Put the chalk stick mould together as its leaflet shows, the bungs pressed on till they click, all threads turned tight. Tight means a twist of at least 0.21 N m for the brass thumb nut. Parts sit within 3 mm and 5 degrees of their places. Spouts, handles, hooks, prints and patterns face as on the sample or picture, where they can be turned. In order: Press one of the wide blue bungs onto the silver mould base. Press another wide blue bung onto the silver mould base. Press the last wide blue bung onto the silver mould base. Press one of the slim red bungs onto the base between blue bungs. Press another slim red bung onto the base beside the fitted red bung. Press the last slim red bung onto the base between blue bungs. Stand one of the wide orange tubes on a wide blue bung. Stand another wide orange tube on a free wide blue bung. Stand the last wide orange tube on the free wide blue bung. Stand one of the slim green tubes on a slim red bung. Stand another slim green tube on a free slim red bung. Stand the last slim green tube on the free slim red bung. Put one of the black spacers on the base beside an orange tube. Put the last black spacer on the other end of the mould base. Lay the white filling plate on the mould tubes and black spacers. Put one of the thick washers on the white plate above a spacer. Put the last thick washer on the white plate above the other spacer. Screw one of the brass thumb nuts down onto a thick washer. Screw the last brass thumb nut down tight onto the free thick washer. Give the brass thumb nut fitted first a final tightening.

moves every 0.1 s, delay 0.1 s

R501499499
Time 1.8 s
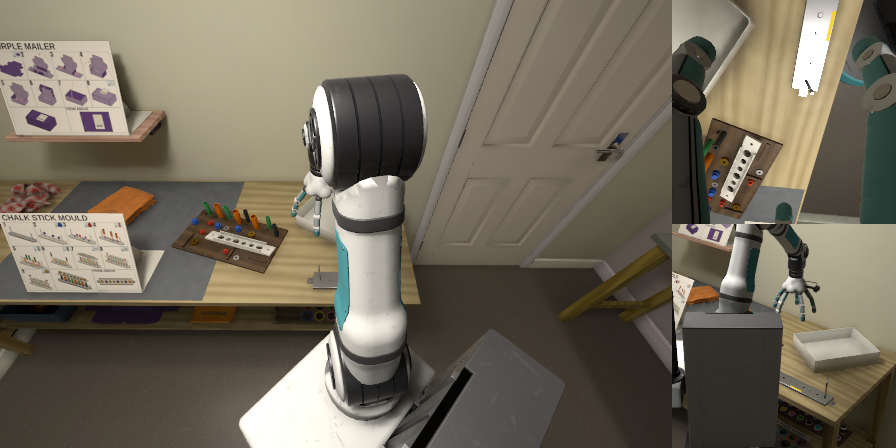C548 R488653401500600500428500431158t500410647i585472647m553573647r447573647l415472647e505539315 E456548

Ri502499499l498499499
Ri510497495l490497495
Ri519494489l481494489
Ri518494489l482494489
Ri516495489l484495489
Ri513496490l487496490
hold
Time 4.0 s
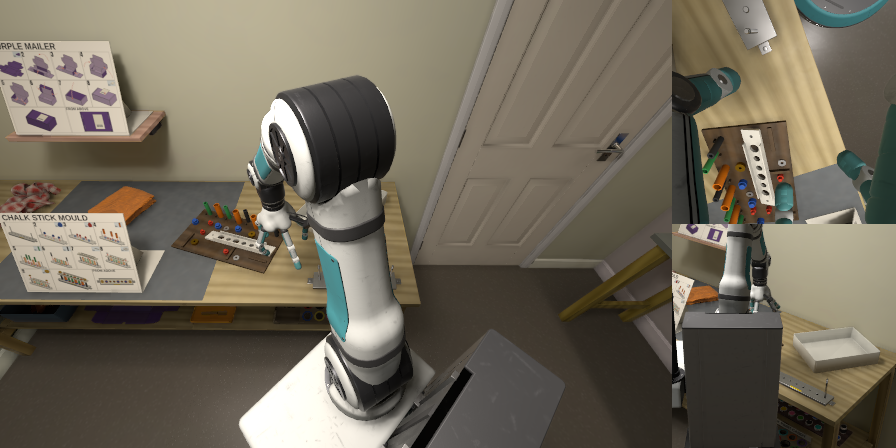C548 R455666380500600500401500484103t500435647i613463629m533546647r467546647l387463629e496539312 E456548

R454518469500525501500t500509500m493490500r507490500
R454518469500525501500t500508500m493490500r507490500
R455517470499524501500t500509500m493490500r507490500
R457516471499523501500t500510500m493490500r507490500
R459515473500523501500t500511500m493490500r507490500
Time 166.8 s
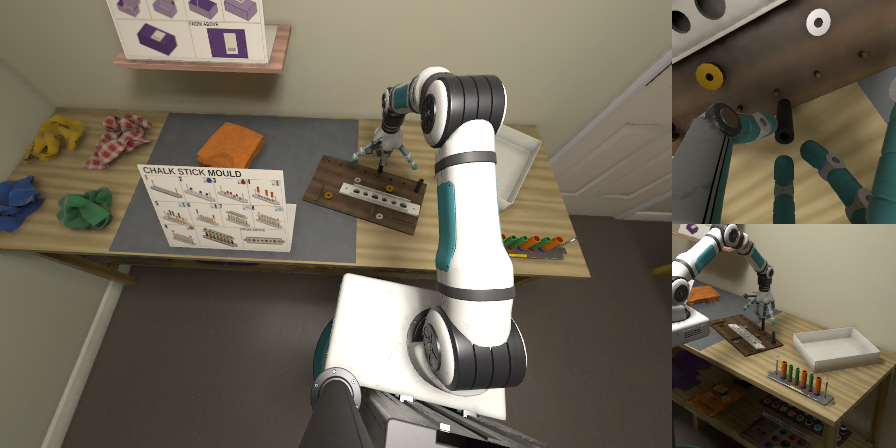C564 R541706416500600500515500599029t500477646i613464629m514518646r487518647l387464629e545580335 E512564

R501517500t500501500m499500500r501498500
R501509499t500505500m497497500r503496500
R501504498r503496500
Rt500505500r503495499
Rt500505500m498496500r503495499
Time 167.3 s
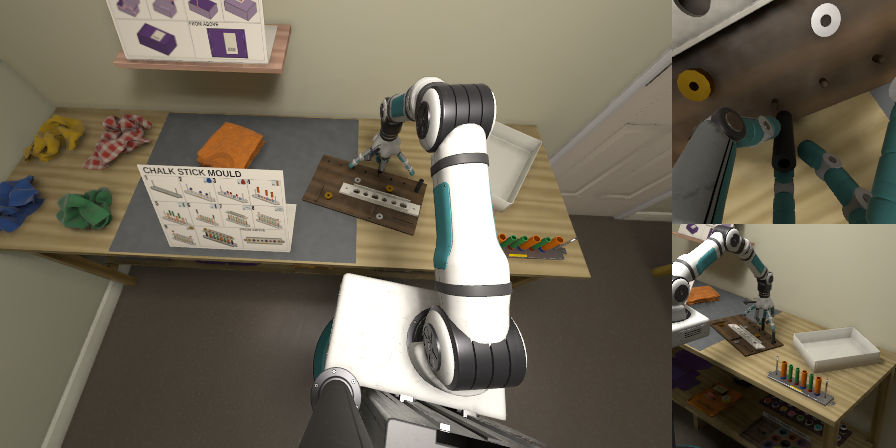C564 R541713416500600500515500599022t500482646i613464629m511516646r489515647l387464629e545585337 E512564

Rt500505500m498497500r503496500
Rt500505500m498497500r503497500
R501497499t500500499r502498500
R502489498t500503498i499500501m498498498r502498498l501500501
R505481495t500506496i495501504m497496497r503496496l505501505
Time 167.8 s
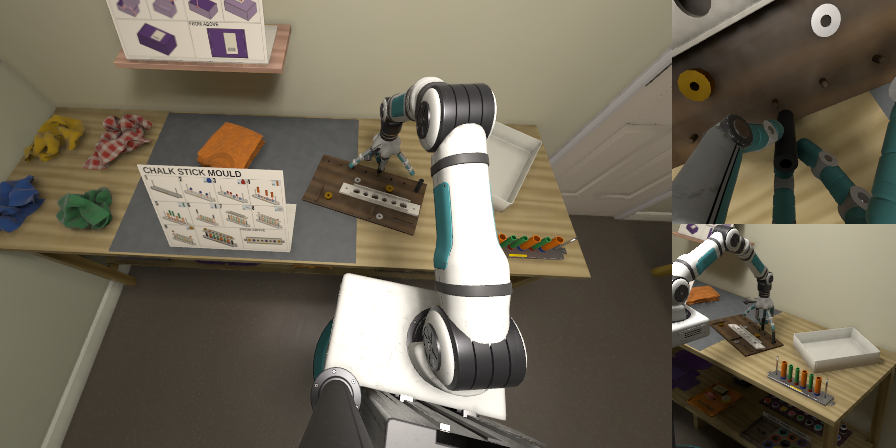C564 R541711416500600500515500599015t500485647i613464629m510513647r492512647l387464629e545584337 E512564

R514476485t500506497i494502505r502496497l506502505
R525476475i494502505l506502505
R533479468i494502505l506502505
R536482464i494502505l506502505
R537484462i494502504r503497498l506502505
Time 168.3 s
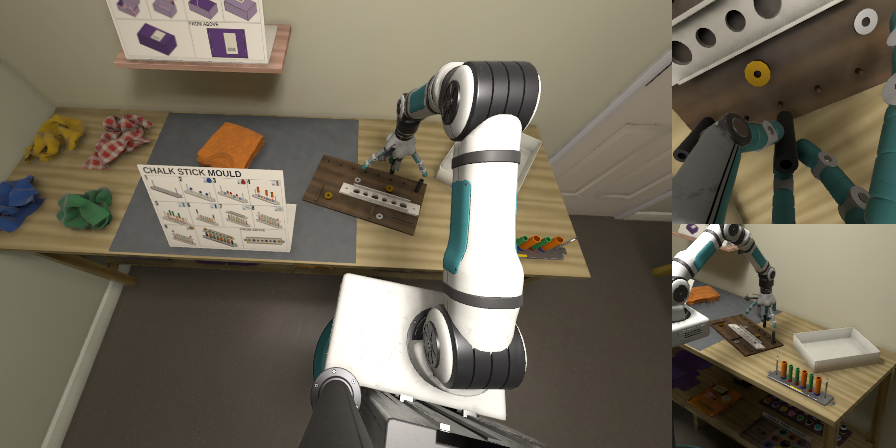C564 R552701405500600500515500599013t500486646i605466635m510513646r491511646l394466635e550571330 E512564

R538486462500499500500i494502504l506502504
R539487462i494502504l503501502
R539488461i494502504
R538488461i494502503l502501501
R538489462
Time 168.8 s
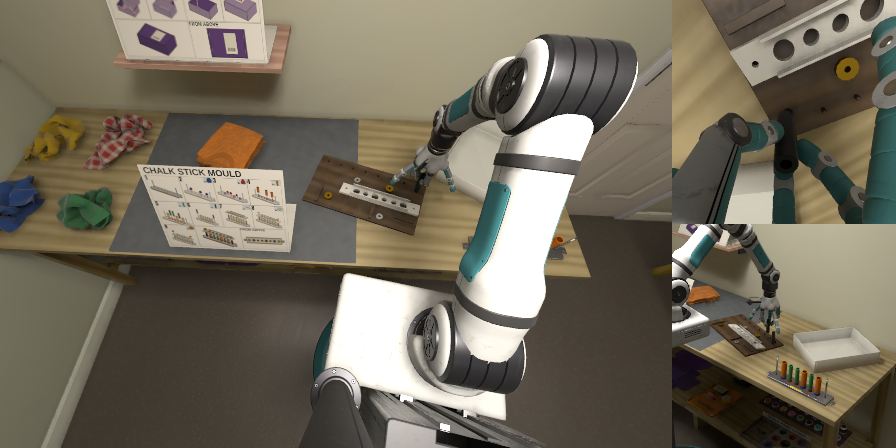C564 R572694385500600501514499599013t500486646i597469641m510513646r492511646l401468640e560557318 E512564

R539490462
R539491461499499499500l503501501
R539491461
R539491461500499500500m498496498l503501502
R539492461
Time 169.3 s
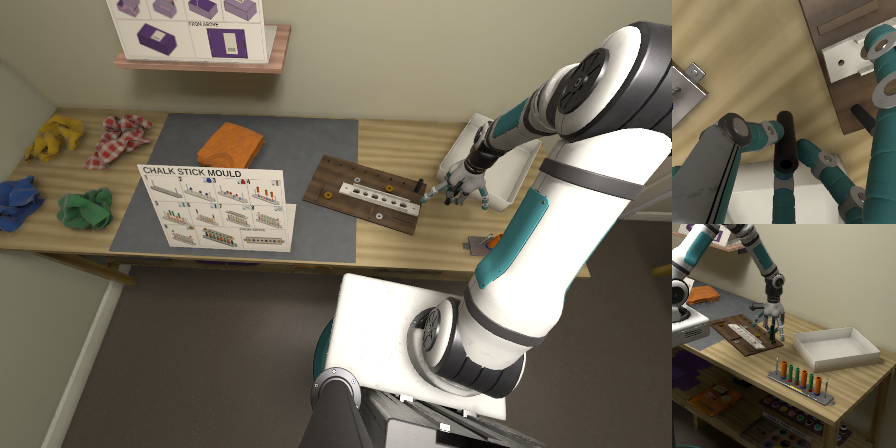C564 R595689363500600501513499599013t500486646i593470643m510513646r492511646l405469642e570547304 E512564

R538493461
R538493462
R537494463
R532496468
R526498473
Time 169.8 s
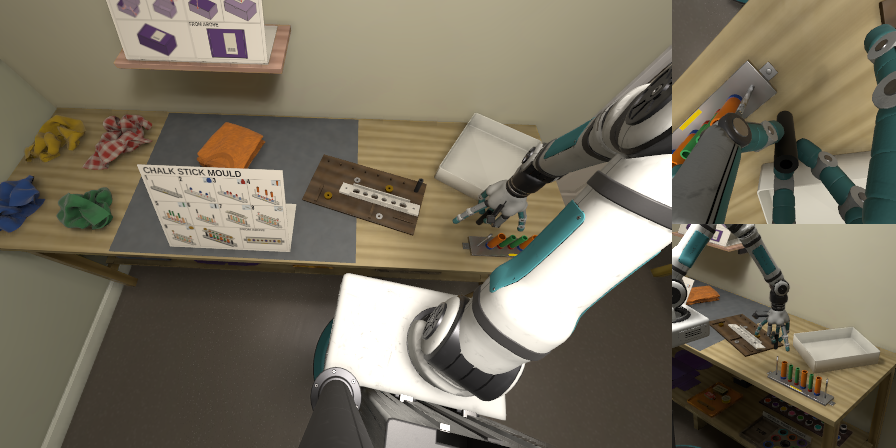C564 R614686344499600501513499599013t500486646i593470643m510513646r492511646l406470643e577543293 E512564

R519499480500499499500
R513501486
R506501493
hold
hold
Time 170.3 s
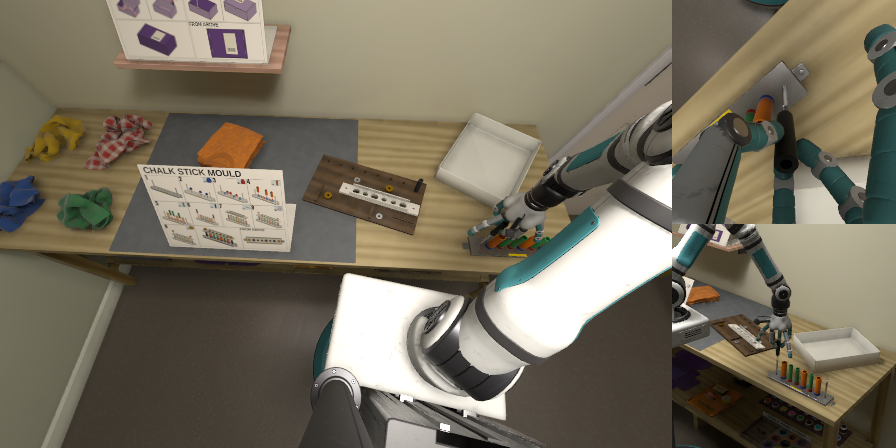C564 R620687338500600501512499599013t500486646i593470643m510513646r492511646l406470643e579543291 E512564

hold
R500499499
hold
R499500499
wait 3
R500501499500500501500
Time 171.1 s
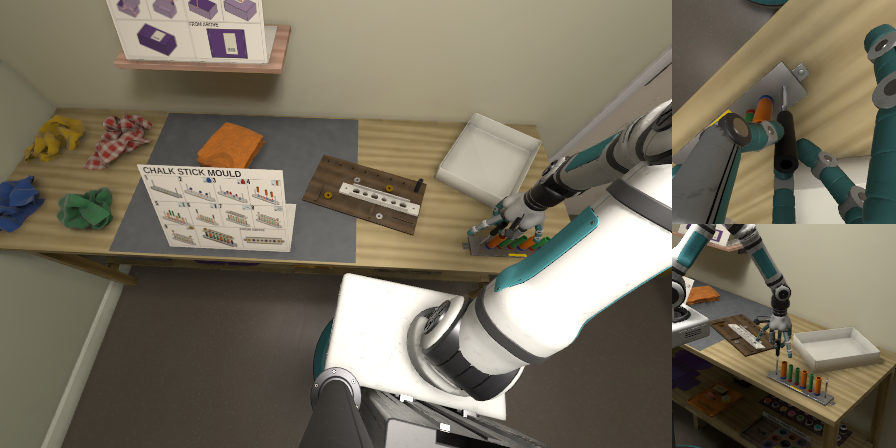C564 R620687338500600501512499599013t500486646i593470643m510513646r492511646l406470643e579543291 E512564

R501503499r502496498
R501504499499497501500
R500503499500494500500
R500503499500491500500
R500502499500490500500
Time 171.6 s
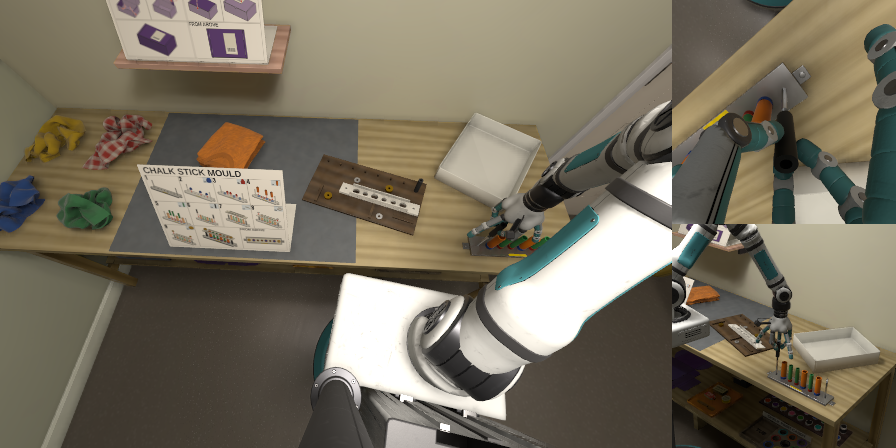C564 R620689338499600501506500600013t500486646i593470643m510513646r492511646l406470643e581544292 E512564

R500501499500493500500
hold
hold
R499505499500504500500t500507497i500500501m497495498r503496498
R499510499500508500500t500508496i498500501m496494497r504494497l501500500
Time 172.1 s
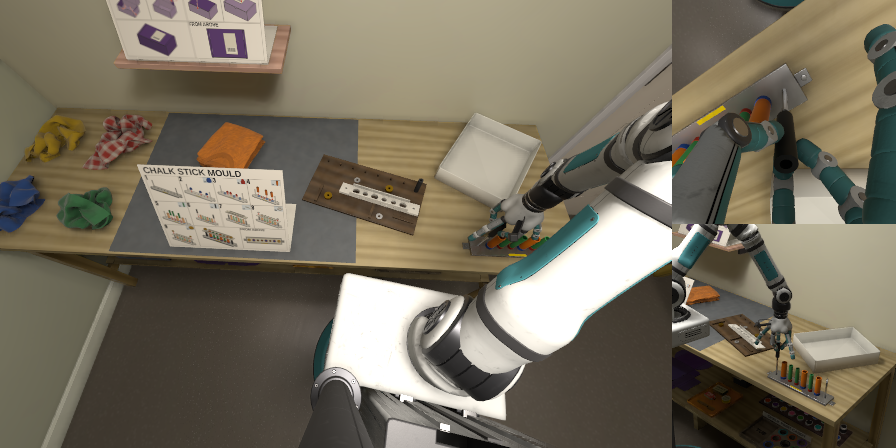C564 R620690338499600500500500600013t500486646i593470643m510513646r492511646l406470643e582545293 E512564

R500511499i497501502
R500508499m496493496l502500501
R500504499i498501501l503501501
Rt500508496i498501501
Rl503501501
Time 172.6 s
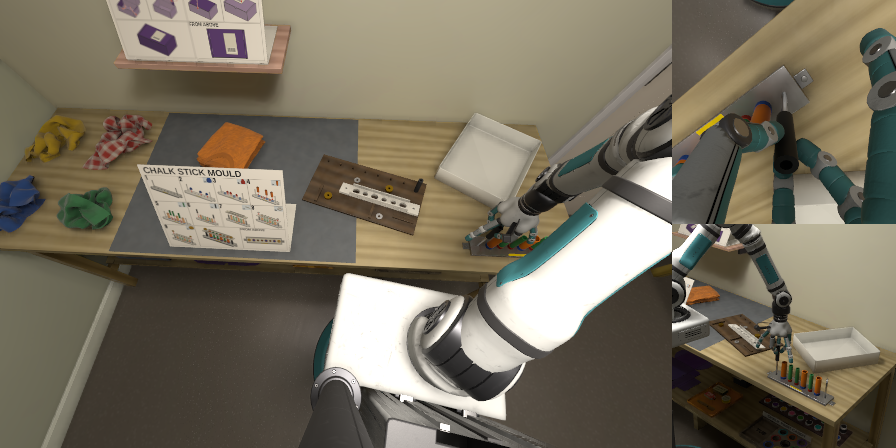C564 R620694338499600500505500600012t500486646i590471644m510512646r492510646l409470644e583547295 E512564

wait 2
R500499499
R500497499
R501498500
R501499500
R499500498
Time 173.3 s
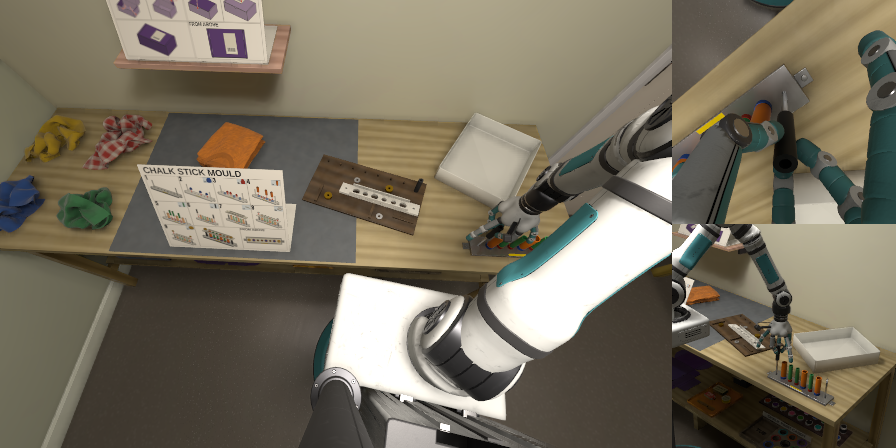C564 R621693338499600500505500600012t500486646i589471645m510512646r492510646l411471645e583547295 E512564

R497500496
R499499497
R501499499
R500500501
R498500502
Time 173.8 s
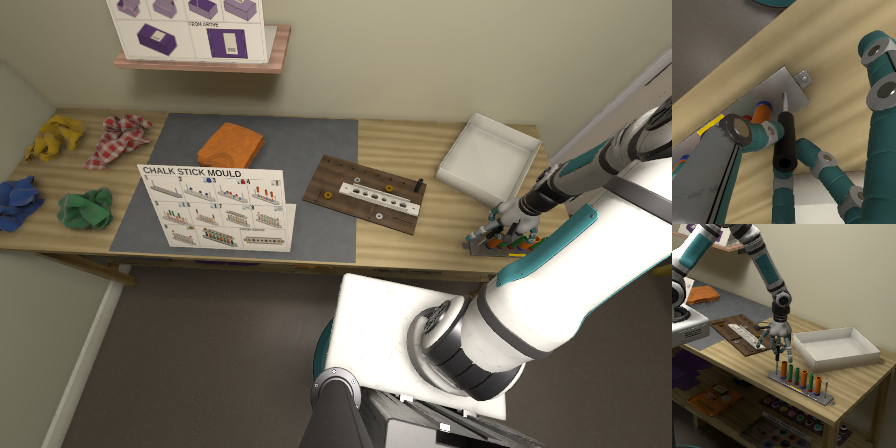C564 R620694338499600500505500600012t500486647i589471645m510512646r492510646l411471645e583547295 E512564

R499501500
R500501498
R501501498
hold
hold
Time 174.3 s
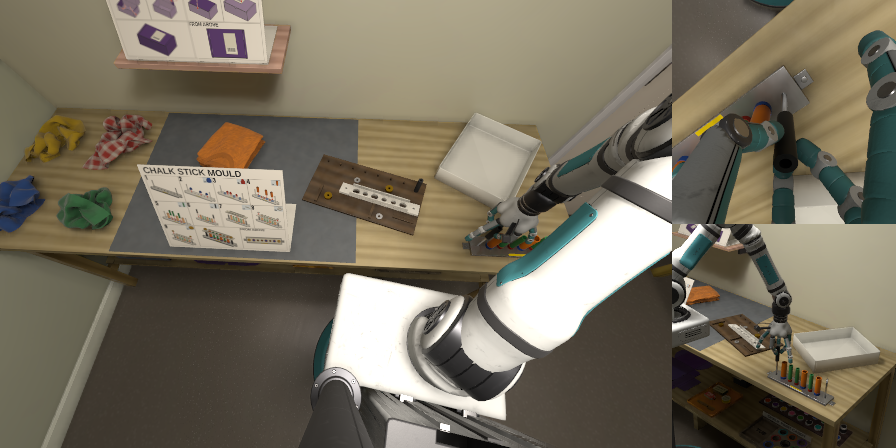C564 R620694338499600500505500600012t500486647i589471645m510512646r492510646l411471645e583547295 E512564

hold
R499510499t500508496m497495497r504496497
R499522499t500507496r503496497
R500531499m498496498
R500533499t500506497r503497498
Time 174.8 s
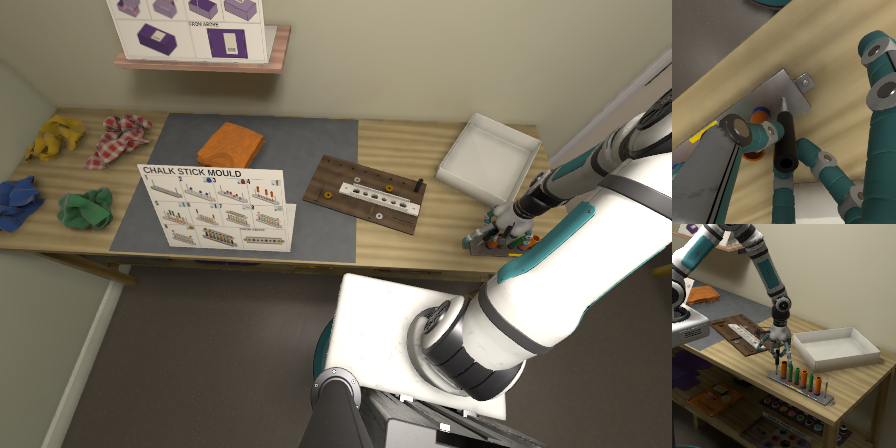C564 R620703338499600500505500600013t500486646i589471645m510513646r492511646l411471645e587552300 E512564

R500529498
R500520499i501500500l499500500
R500510499i501499499r502496498
Ri502499499l498499499
hold
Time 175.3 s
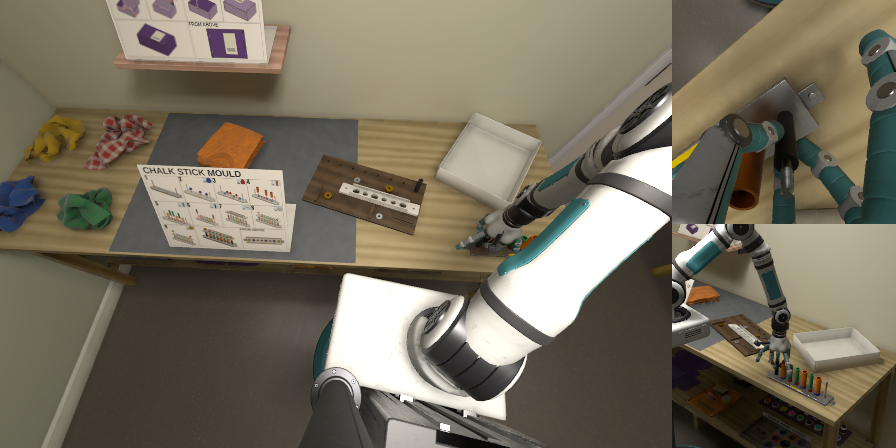C564 R620712338499600500505500600013t500486646i590471645m510513646r492511646l410471645e591558304 E512564

Rt500505497m498496498l498499499
Rt500504498m498497498r502497498
R499500499t500501499m499499499r501499499l500501500
Rt500499500i499500500m500501500r500501500l501501501
R500500499m501501500
R500500499t500499500r499501500
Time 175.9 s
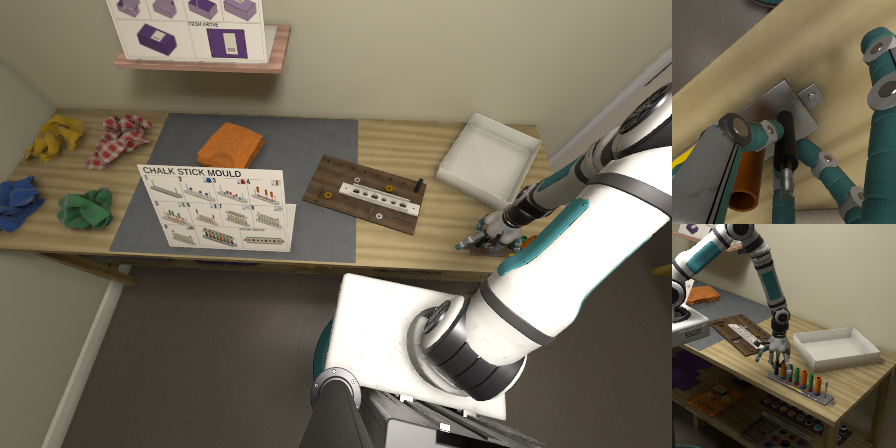C564 R620712338499600500505500600015t500485647i591470644m510514646r491511646l408471644e591558304 E512564

Rt500499500m501501500r499501500l501500500
Rt500497500m502502500r498502500
Rt500494500i508498496m504505500r496505500l493497496
R500491499t500494500i514496492m503504500l487496492
R500479499i514496491m501502500r497504500l487496492
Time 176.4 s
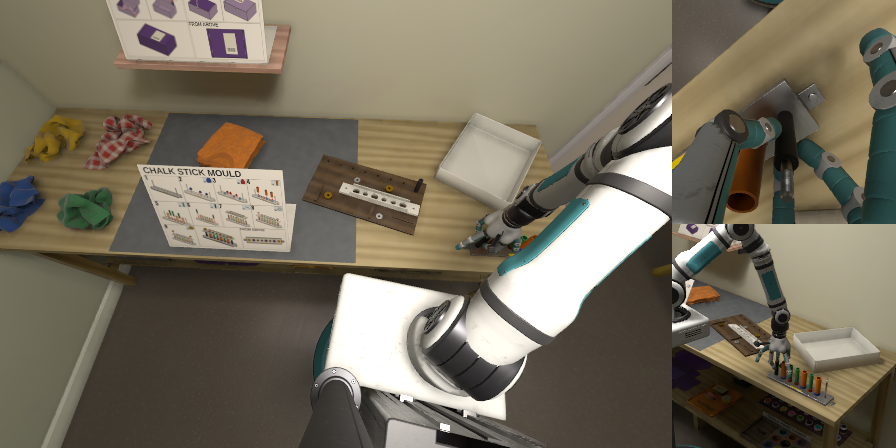C564 R620713338499600500505500600021t500482647i591470644m512516646r489514646l409470644e592558304 E512564

R498467501i512496492l487496491
R495458505i509497493l490497492
R486463516i507498495l492497493
R474477530500501500500i505498496l495498495
R467490540
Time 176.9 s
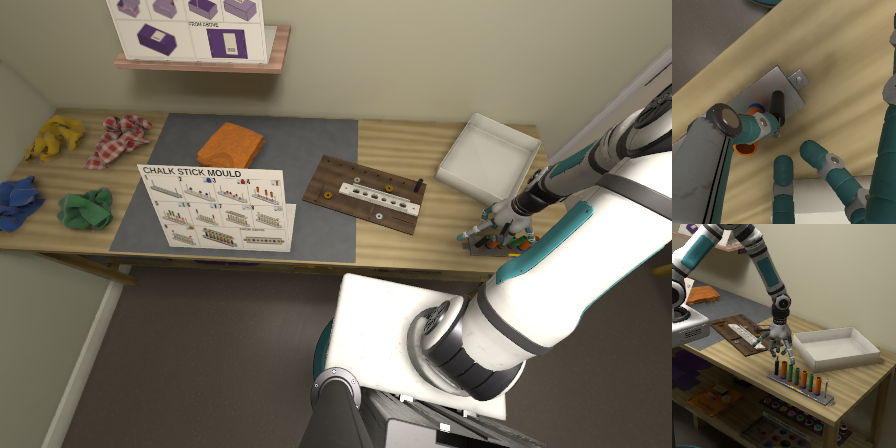C564 R616695343499600500505500600028t500478647i610464631m513518646r487518646l390464631e581548299 E512564

R464497544500501500500
R464501544i501500499l499500499
R464503542
R465504542500501500500
R465506542
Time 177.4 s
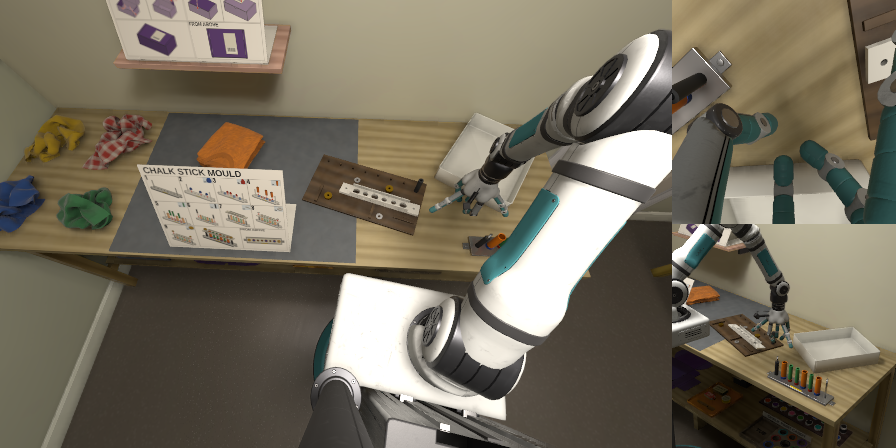C564 R597695366500600500507500600028t500478647i612464630m513518646r487518646l388464629e571553310 E512564

R465508542
R466509541i502499498
R469509537501501500500
R473509531
R480508523i501500499
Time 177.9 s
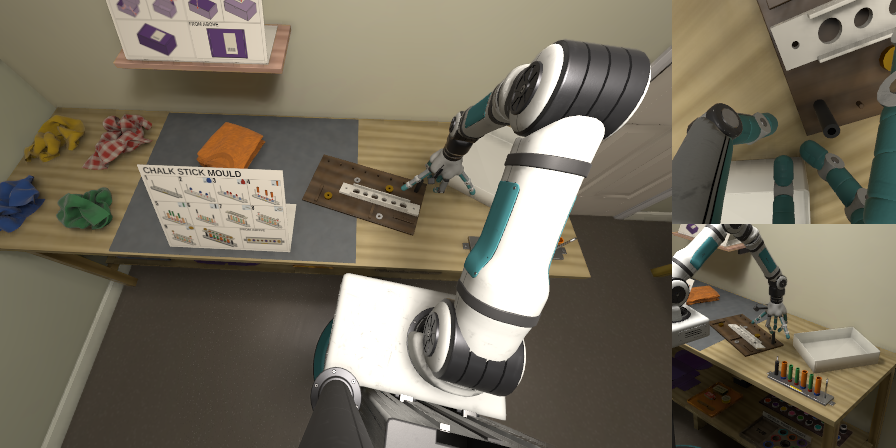C564 R579700388501600499508501600028t500478647i613463629m513518646r487518646l388464629e564562322 E512564

R488508516
R494505508
R498502502
hold
Ri502499498
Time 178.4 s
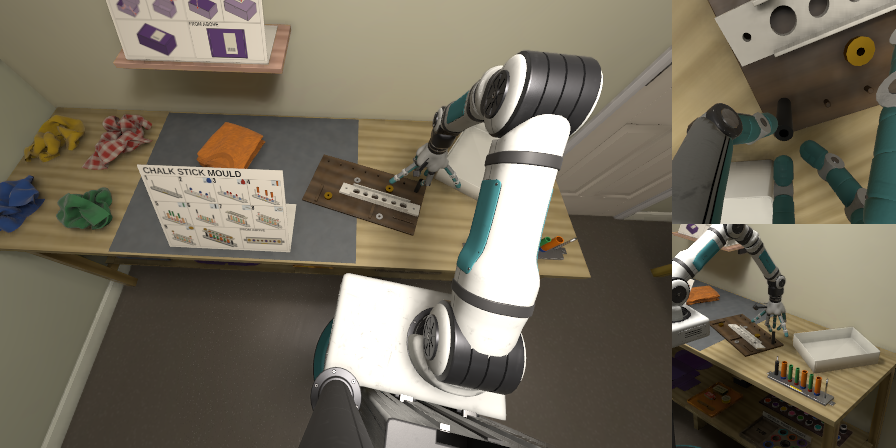C564 R574703394500600499508501600028t500478647i612464631m513518646r487518646l388464629e562566325 E512564

hold
hold
R501511499i500500499
R500522499
R500523499
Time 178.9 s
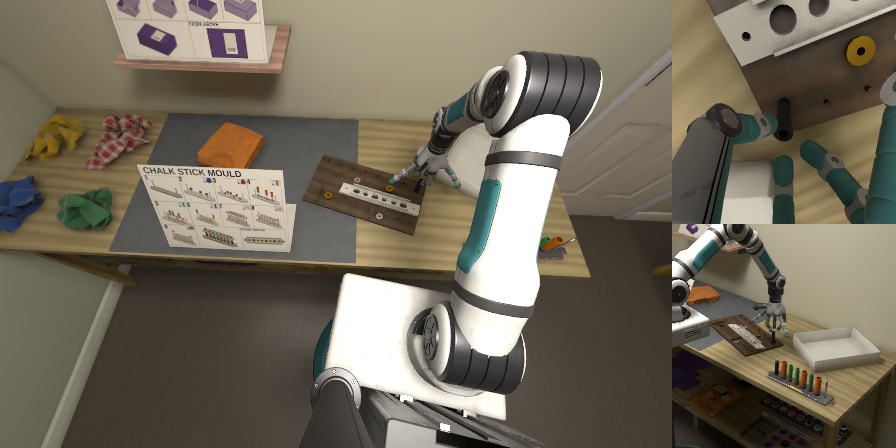C564 R574706394500600499508500600028t500478647i612464630m513518646r487518646l388464629e562569328 E512564

R501517500t500502500m499499500r501499500
R501510499t500505500m497497500r503497500
Rt500505500
Rt500505500m497496500r503496500
Rt500505500m497496500r503496500
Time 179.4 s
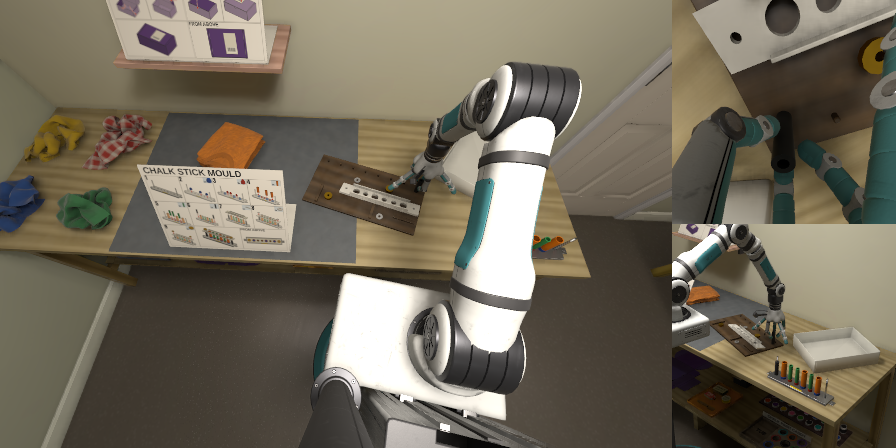C564 R574713394500600500508500600021t500482647i608465633m511516646r489515646l388464629e563572329 E512564

Rt500505500m497496500r503496500
Rt500505500m497496500r503496500
R501498498t500502499m500499499r501499499
R503490497t500505496i503499497m498497497r502496497l501500501
R507482495t500506495i499500500m497496496r503495496l503501503
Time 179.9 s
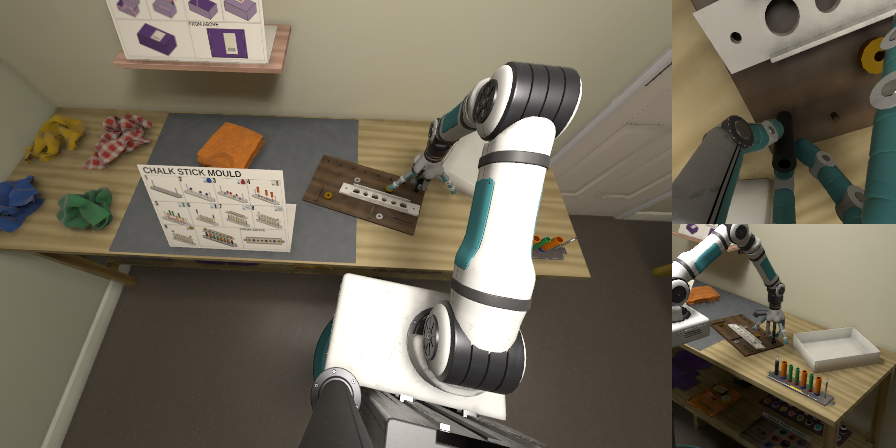C564 R575712394500600500508500600015t500485648i608465633m509513647r491513647l388464629e563571329 E512564

R519478489t500507496i497501502l505501504
R532479482500501500500i496501503m497496498l506502505
R542481477t500506498l506502505
R546483475i501500500l506502504
R547485474i501500499l506502504
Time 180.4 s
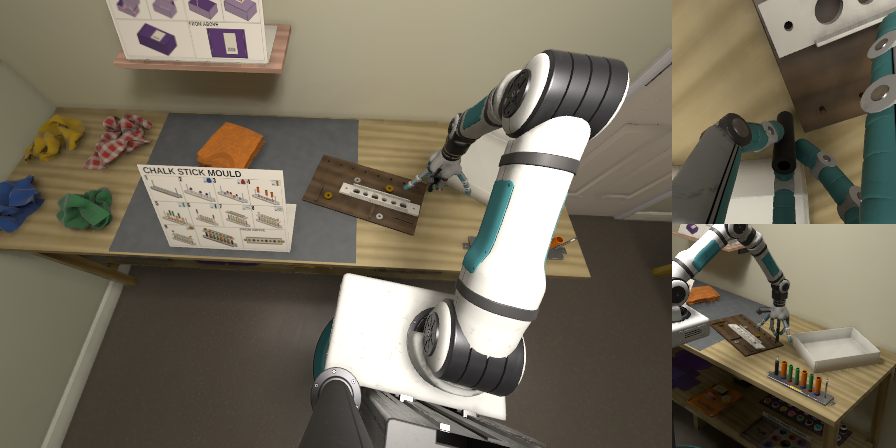C564 R589702386500600500509500600014t500486647i601467639m509513646r491513646l394466634e571562320 E512564

R548487473t500506497l506502504
R548488474500501500500
R548488473i497501502r503495498
R548488474i495501503l503501502
R548489473
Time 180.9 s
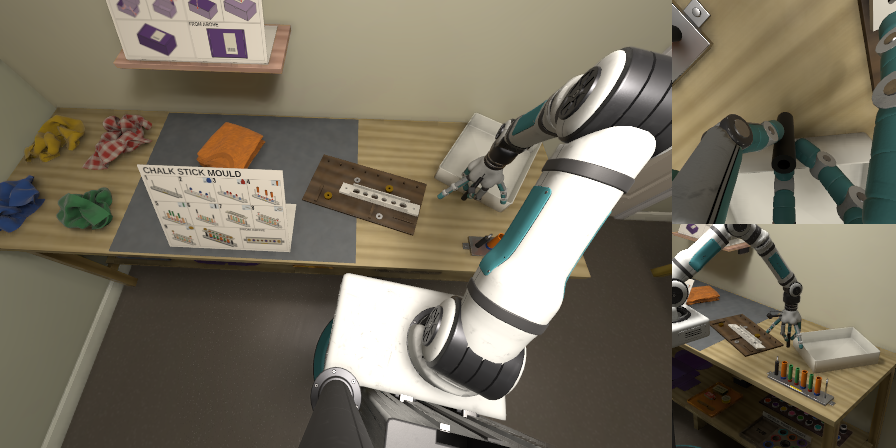C564 R614695373500600500510500600014t500486647i601467639m509513646r491513647l401468639e582558311 E512564

R547490474i497501502l503501502
R548490474i497501501l503501502
R548490473500501500500
R547491473i498501501r503495497l503501502
R548491474i498501501
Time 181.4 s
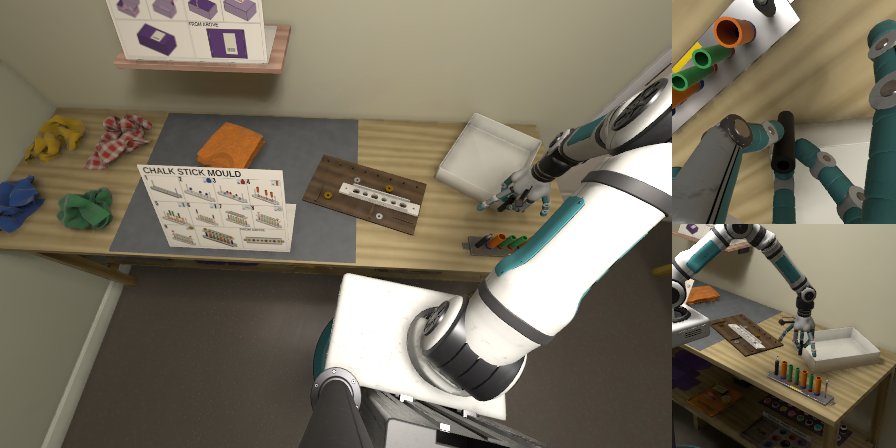C564 R640691359499600500511500599014t500486647i595469642m509513646r491513647l404469641e593558303 E512564

R548492473499501499500
R547492473
R547493473
R547493474
R545495475
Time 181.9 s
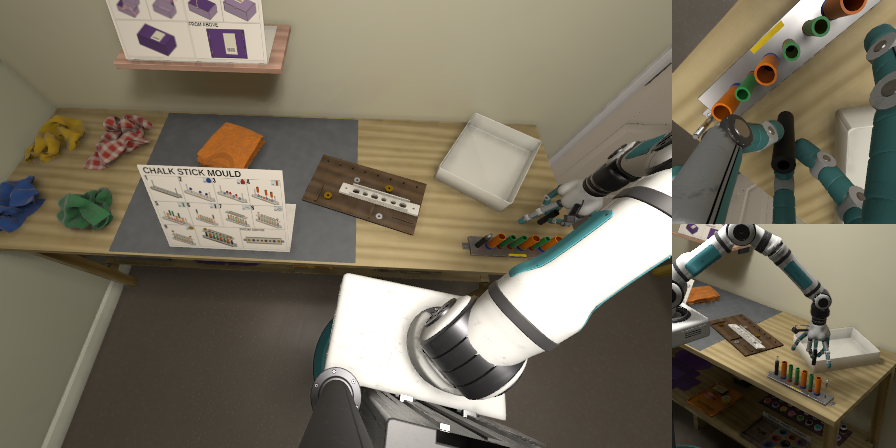C564 R666687345499600500512500599014t500486647i593470643m509513646r491513647l406469643e603562296 E512564

R540496478
R532499481
R523501486
R515502491
R507501496
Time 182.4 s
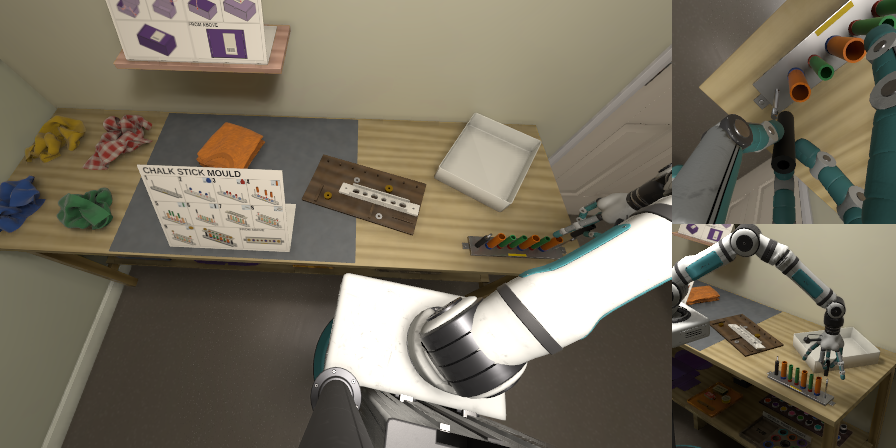C564 R683686336499600500512500599014t500486647i593470643m509513646r491513647l406469643e610567293 E512564

R501500498
hold
hold
hold
R499498500500501500500
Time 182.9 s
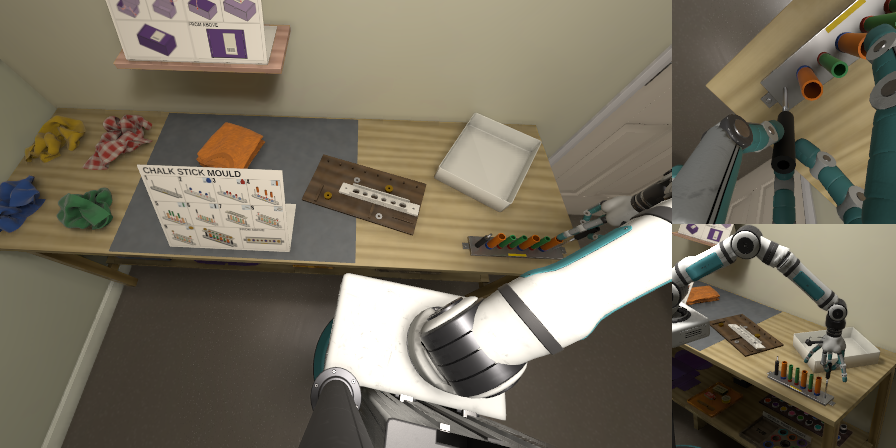C564 R685687335500600499512501599014t500486647i593470643m509513646r491513647l406469643e611568292 E512564

R499499500500501499500
R498500499499500497500
R497501499
R498501500499500498500
R499502499499498499500
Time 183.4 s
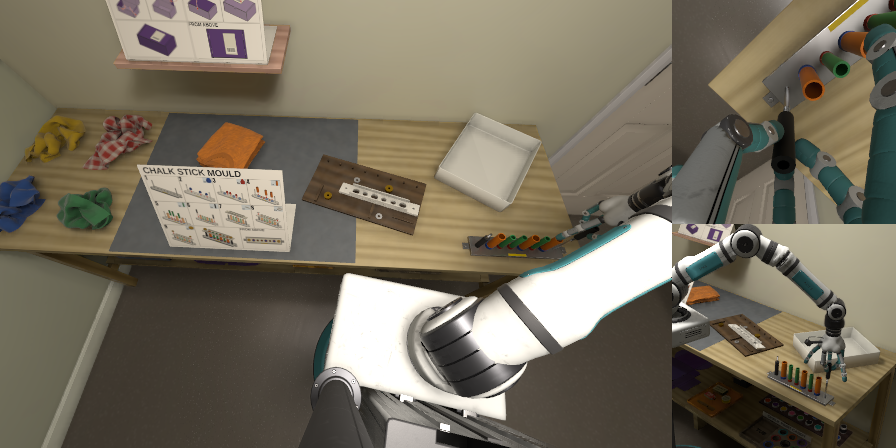C564 R685688335502600498512501599014t500486647i593470643m509513646r491513647l406469643e611567293 E512564

R499502499500495500500
R499502499500493500500
R499502499500491500500
R498501500500491500500
R499500499
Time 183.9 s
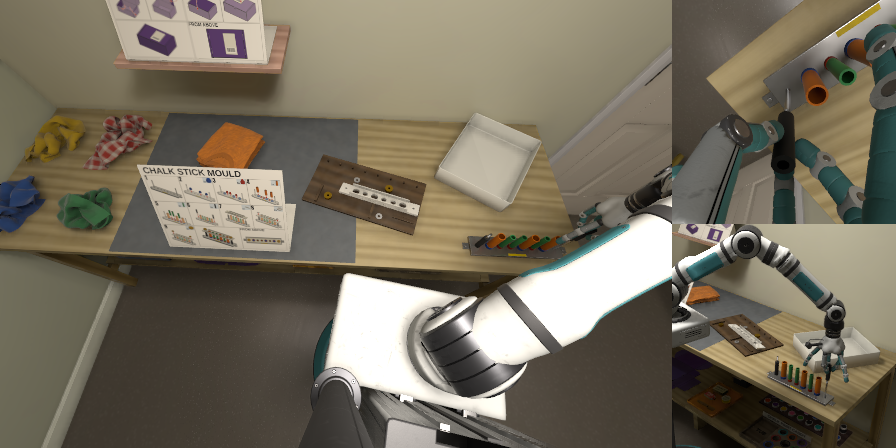C564 R685689335503600498501502600014t500486647i593470643m509513646r491513647l406469643e611568293 E512564

R499499499m497497499r503494497
hold
hold
hold
hold
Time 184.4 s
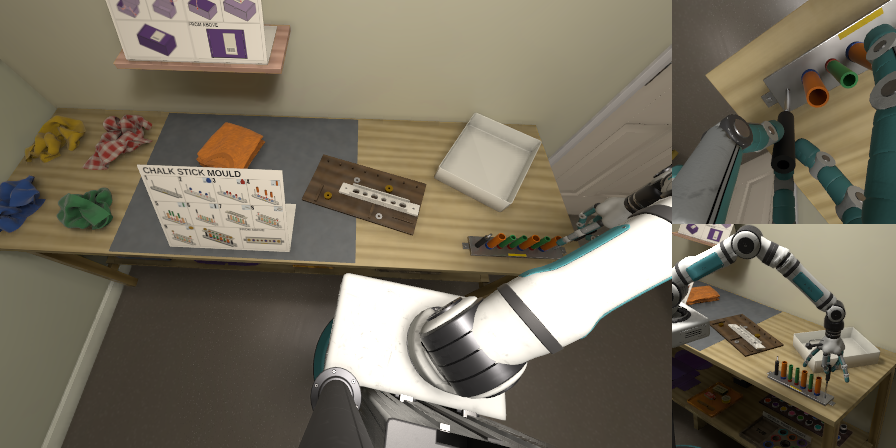C564 R685689335503600498498502600014t500486647i593470643m509513647r491512647l406469643e611568293 E512564

R498498500
hold
hold
hold
R499505499501504501500t500509495i499500501m496494496r505493495l501501501
R499510498502507502500i498501501r505492495l503501502
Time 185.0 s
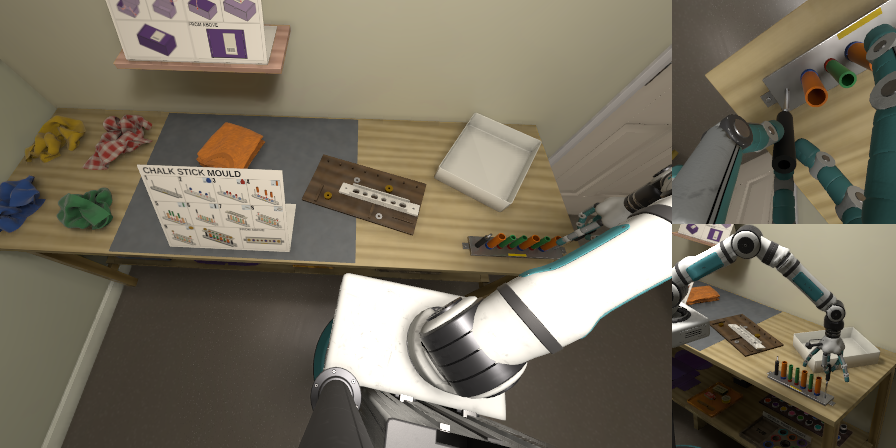C564 R684689335503600498498502600014t500486647i593470643m509513647r491512647l406469643e611568293 E512564

R499511498502505501500i497501502
R499508499501502500500t500509495l503501502
Ri498501501l502501501
hold
Ri499500500l501500500
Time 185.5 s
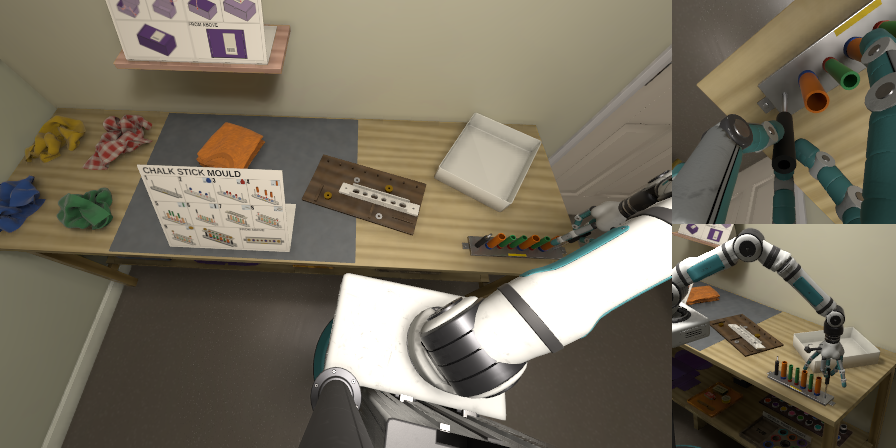C564 R684694335501600500505500600013t500486647i591471645m508512646r491512646l409471645e613571293 E512564

hold
R499501499
R499510499t500508495m497495497r504493496
R499521499t500507496m498496498r504494497
R498530499r503494497
R499533500
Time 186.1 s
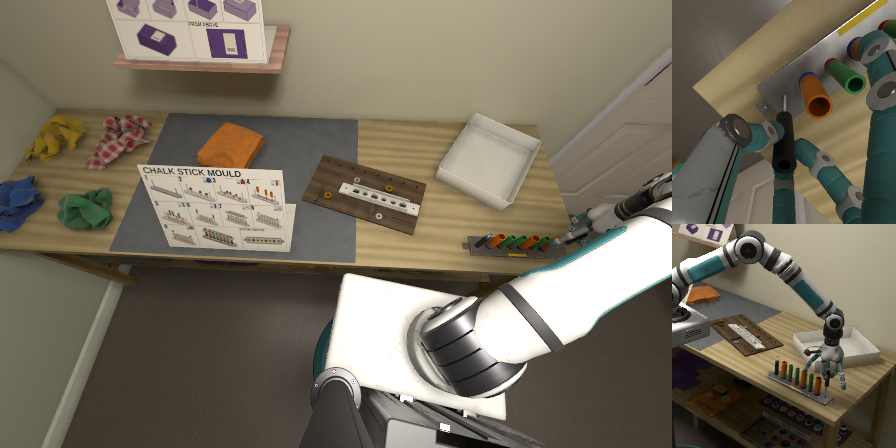C564 R684700335501600500505500600013t500486646i590471645m509512647r491512647l410471645e615575295 E512564

R499528500t500507497
R499520499i501500500l499500500
R499510499t500506497i502500499l498499499
hold
R499499499
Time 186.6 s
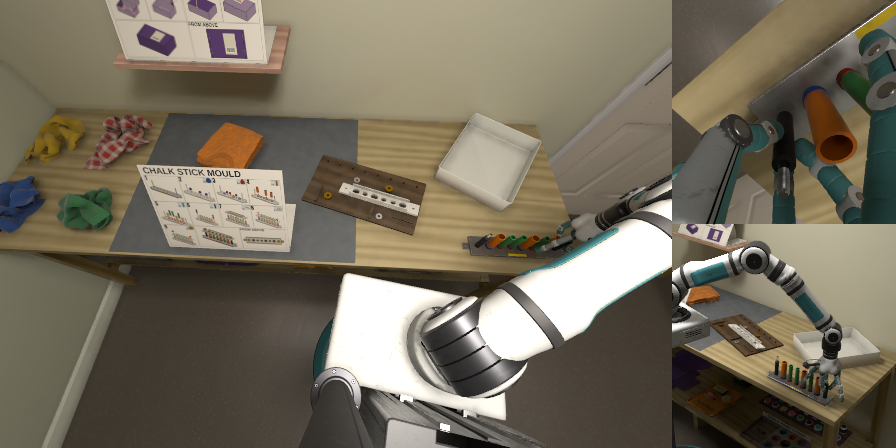C564 R684712335501600500505500600014t500486647i591471644m509512647r491512647l409470644e618581296 E512564

Ri501499499m498497498r503495497l499500499
Rt500505498r502496498
Rt500502499i500499500m499499499r501499499
R499500500t500499500i500501500m501500500r499500500l500500501
Rm500501500r500501500
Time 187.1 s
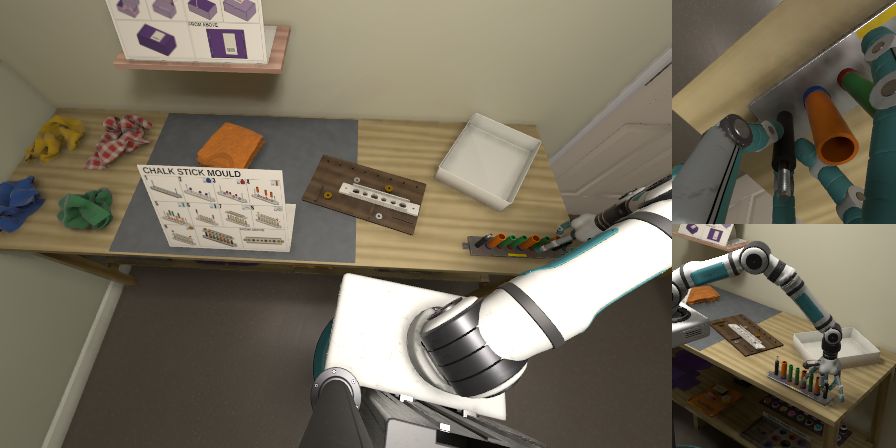C564 R684712335501600500505500600014t500485647i592470643m509513647r491513647l408470643e618581296 E512564

Rt500499500m501501500r499501500l501500501
Rt500499500
Rt500497500m502502500r498502500
Rt500493500i507497497m504505500r496505500l493498496
R498495499i514495492m503504500r497504500l487496492
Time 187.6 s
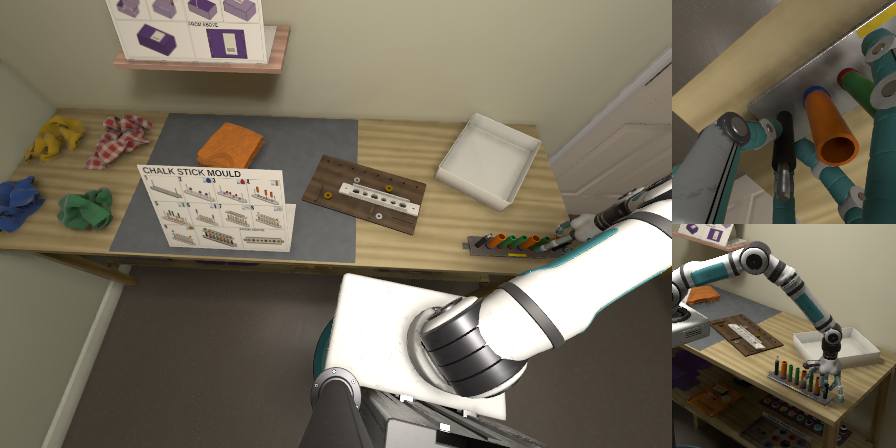C564 R684712335501600500505500600019t500482647i591471644m510514647r489515647l409470645e618582296 E512564

R496485500500499500500i513495492l484495489
R492474501500496500500t500500499i512496491r500501500l487496491
R483468504501491500500t500498499i509497492m502503500r498502500l490497492
R474468508501486500500t500494500i507497494m504505500r496505500l493498494
R469473510501483500500t500490500i505498496m506508500r494508500
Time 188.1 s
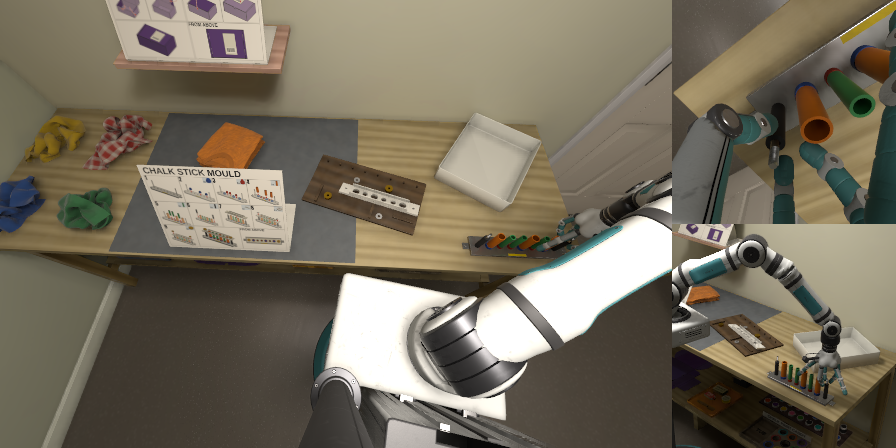C564 R679702336501600501496499600030t500477646i609465632m514519647r486519647l390464632e611571295 E512564

R467480510501482501500t500489500m507509500r493509500l496499496
R466486510501482501500t500489500m507510500r493510500l497499498
R467489510501482501500t500489500m507510500r493510500
R466492510502482501500t500491500r495508500l497499497
R466494510502482501500t500495500
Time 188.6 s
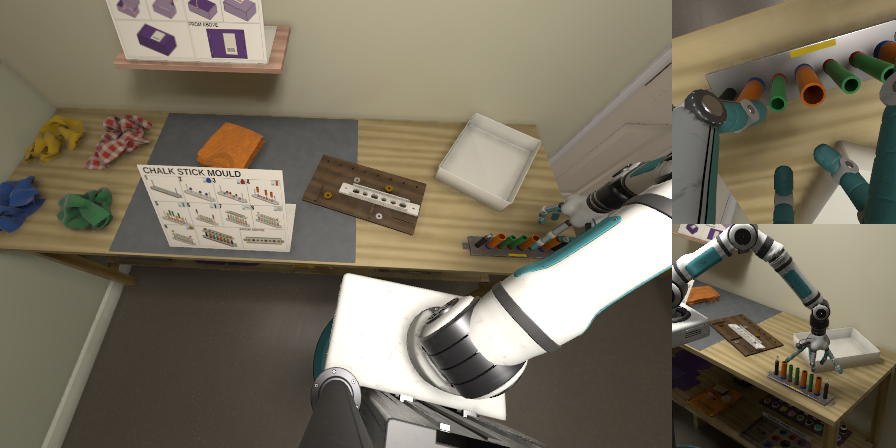C564 R664694342500600503467497594059t500462647i613463629m522530647r478530647l389464631e603562296 E512564

R467495510501482501500
R467496510501482501500m501501500
R467498510501482501500
R467498510501482501500
R467499510501482502500
